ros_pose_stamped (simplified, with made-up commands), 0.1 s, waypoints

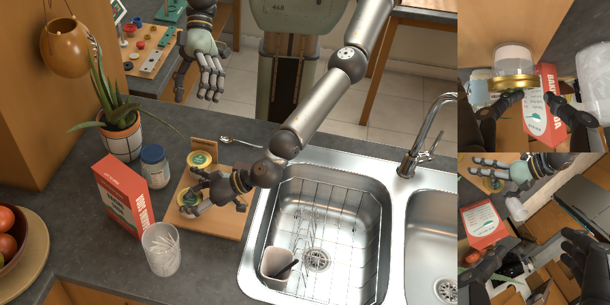R 608 -228 375, 77 2 -64, 40 76 50, 84, tips 0 -52 145, 23 50 147, 0 50 147, -23 50 147. L 702 -243 89, 9 -85 -53, 99 0 17, 29, tips 0 24 145, 23 -102 129, 0 -22 146, -23 -103 129. Base. Camera 1390 -50 1062, -67 -8 -74, -13 99 0
right_pose: {position: {x: 0.6084, y: -0.2280, z: 0.3753}, orientation: {x: 0.307, y: 0.851, z: 0.153, w: 0.398}}
right_gripper: {position: 0.0844}
right_thumb: {thumb_x: 0.0000, thumb_y: -0.0520, thumb_z: 0.1449}
right_index: {index_x: 0.0230, index_y: 0.0495, index_z: 0.1469}
right_middle: {middle_x: 0.0000, middle_y: 0.0501, middle_z: 0.1467}
right_ring: {ring_x: -0.0230, ring_y: 0.0499, ring_z: 0.1467}
left_pose: {position: {x: 0.7021, y: -0.2431, z: 0.0886}, orientation: {x: 0.646, y: 0.587, z: -0.287, w: 0.394}}
left_gripper: {position: 0.0287}
left_thumb: {thumb_x: 0.0000, thumb_y: 0.0243, thumb_z: 0.1446}
left_index: {index_x: 0.0230, index_y: -0.1025, index_z: 0.1293}
left_middle: {middle_x: 0.0000, middle_y: -0.0221, middle_z: 0.1463}
left_ring: {ring_x: -0.0230, ring_y: -0.1026, ring_z: 0.1291}
base: {forward: 0.0000, left: 0.0000, turn_left: 0.000}

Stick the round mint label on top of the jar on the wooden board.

right_pose: {position: {x: 0.6095, y: -0.2291, z: 0.3742}, orientation: {x: 0.308, y: 0.853, z: 0.150, w: 0.394}}
right_gripper: {position: 0.0851}
right_thumb: {thumb_x: 0.0000, thumb_y: -0.0521, thumb_z: 0.1449}
right_index: {index_x: 0.0230, index_y: 0.0499, index_z: 0.1469}
right_middle: {middle_x: 0.0000, middle_y: 0.0508, middle_z: 0.1466}
right_ring: {ring_x: -0.0230, ring_y: 0.0497, ring_z: 0.1467}
left_pose: {position: {x: 0.7052, y: -0.2411, z: 0.0923}, orientation: {x: 0.644, y: 0.593, z: -0.289, w: 0.388}}
left_gripper: {position: 0.0301}
left_thumb: {thumb_x: 0.0000, thumb_y: 0.0250, thumb_z: 0.1447}
left_index: {index_x: 0.0230, index_y: -0.1018, index_z: 0.1294}
left_middle: {middle_x: 0.0000, middle_y: -0.0233, middle_z: 0.1468}
left_ring: {ring_x: -0.0230, ring_y: -0.1024, ring_z: 0.1294}
base: {forward: -0.0001, left: -0.0001, turn_left: 0.000}
